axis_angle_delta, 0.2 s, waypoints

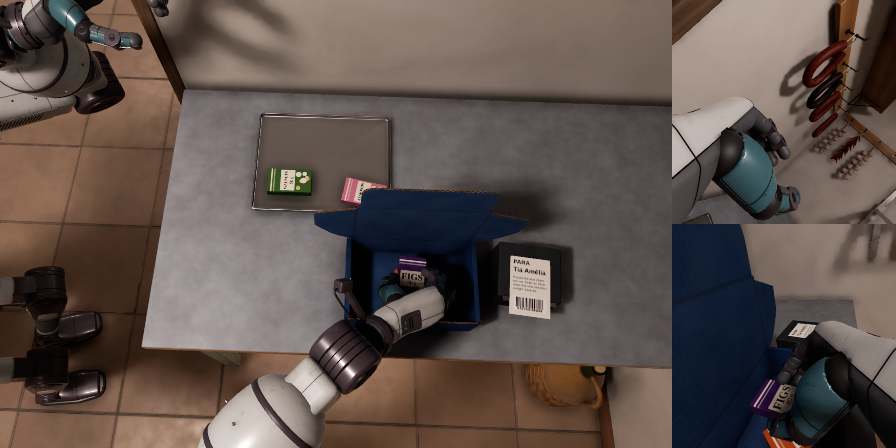R 1030 -175 102, 20 60 -78, 98 -19 10, 43, tips 21 25 153, 30 86 154, 6 91 155. L 682 181 464, 78 -63 -3, -62 -76 -21, 40, tips 21 -28 153, 30 -88 154, 6 -88 154. Base. Camera 833 -385 1044, 8 34 -94, 98 -21 1

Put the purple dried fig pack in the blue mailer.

right position: 0.1 0.0 -5.2; rotation: -0.24 -0.64 -0.73 0.5; gripper: 2.7; thumb: 0.0 1.0 -0.2; index: 0.0 -0.5 -0.1; middle: 0.0 -0.6 -0.1
left position: -0.1 0.0 -0.1; rotation: 0.16 0.91 -0.38 0.5; gripper: 4.0; thumb: 0.0 0.0 0.0; index: 0.0 0.0 0.0; middle: 0.0 0.0 0.0
base: 0.0 0.0 0.0
